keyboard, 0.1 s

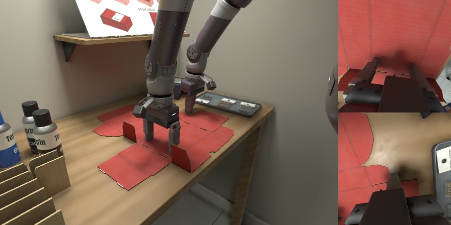R 83 328 758, -8 99 7, 67 0 74, 0. L -20 332 516, 0 100 0, 73 0 -68, 88. Base. Camera 347, 1 41 91, 100 -2 0

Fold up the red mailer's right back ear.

R> f2
